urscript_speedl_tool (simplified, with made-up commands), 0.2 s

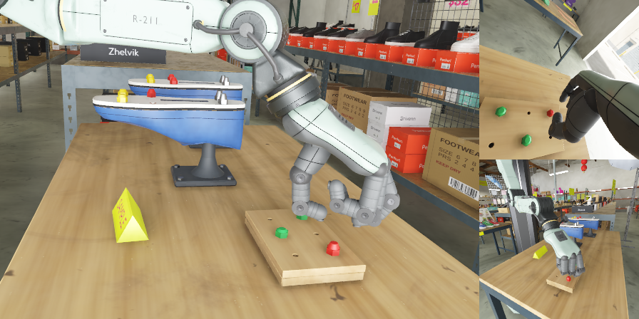R 140 234 512, -1 100 0, 97 1 -25, 16, tips 22 32 129, 23 81 130, 8 52 90, -14 48 79. Base. Camera 297, 2 29 96, 100 -6 0

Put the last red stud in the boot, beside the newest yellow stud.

speedl(in_tool([0.000, 0.000, 0.041, 0.00, 0.00, 0.00]), a=5)
rq_move(219)
set_thumb([0.000, 0.000, 0.000])
set_index([0.000, 0.000, 0.000])
set_middle([0.000, 0.000, 0.000])
set_ring([0.000, 0.000, 0.000])
set_base([0.000, 0.000, 0.00])
